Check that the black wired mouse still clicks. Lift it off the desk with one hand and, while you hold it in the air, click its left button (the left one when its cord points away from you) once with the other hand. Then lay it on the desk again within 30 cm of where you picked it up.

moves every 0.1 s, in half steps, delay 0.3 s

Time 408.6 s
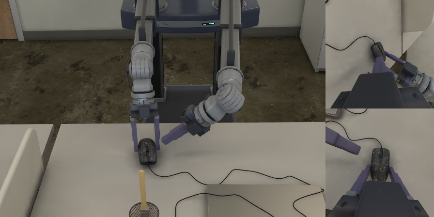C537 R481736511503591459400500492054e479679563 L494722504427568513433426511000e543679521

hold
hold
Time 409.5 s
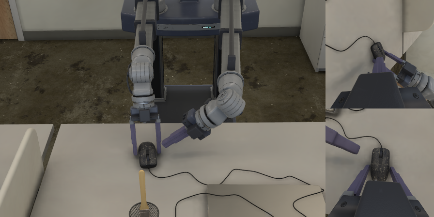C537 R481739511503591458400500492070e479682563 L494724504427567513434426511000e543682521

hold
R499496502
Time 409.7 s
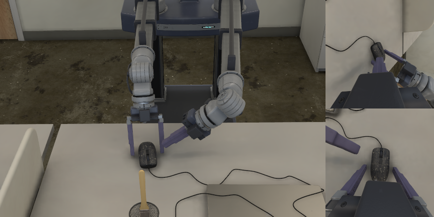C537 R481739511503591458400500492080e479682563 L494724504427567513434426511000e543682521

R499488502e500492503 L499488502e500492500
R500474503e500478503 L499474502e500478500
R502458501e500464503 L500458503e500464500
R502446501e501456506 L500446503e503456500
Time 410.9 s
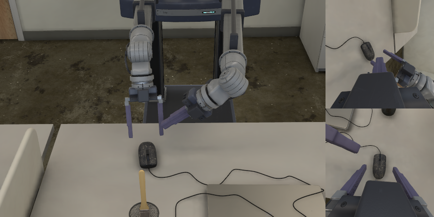C537 R481720511503590456400500492080e479665564 L494705504425565513436424511000e544665521

R502458501e500458493 L500462500e494458501
R499476502e499476494 L499476502e496476499
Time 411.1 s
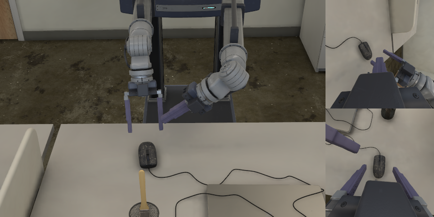C537 R481714511503590456400500492080e479657564 L494698504425565513436424511000e544657521

hold
hold
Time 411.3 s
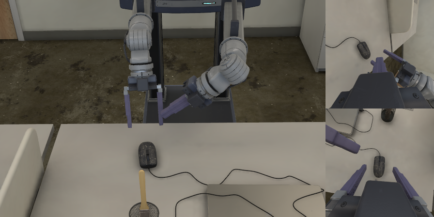C537 R481710511503590457400500492080e479655564 L494695504426566513435425511000e544655521

hold
hold
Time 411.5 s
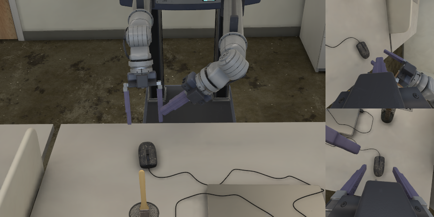C537 R481709511503591458400500492080e479651563 L494693504427567513434425511000e543651521

hold
hold
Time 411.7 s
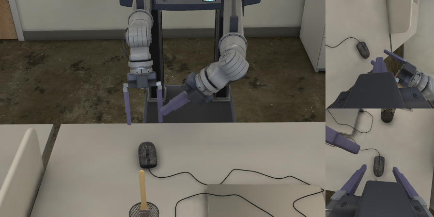C537 R481709511503591458400500492080e479652563 L494694504427567513434425511000e543652521

hold
hold
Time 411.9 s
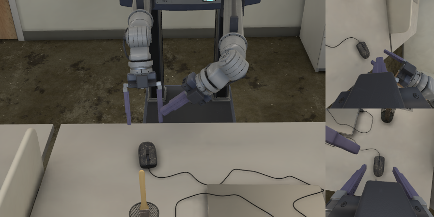C537 R481709511503591458400500492080e479652563 L494694504427567513434425511000e543652521

hold
hold
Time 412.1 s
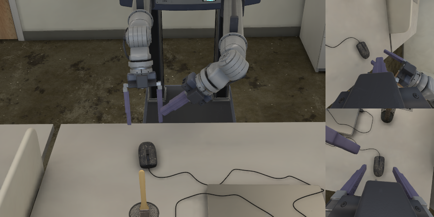C537 R481709511503591458400500492080e479652563 L494694504427567513434425511000e543652521

hold
hold
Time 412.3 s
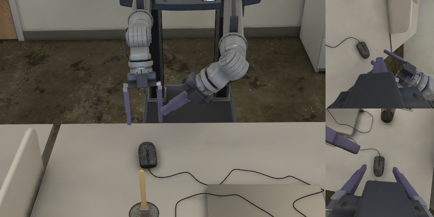C537 R481709511503591458400500492080e479652563 L494694504427567513434425511000e543652521

done
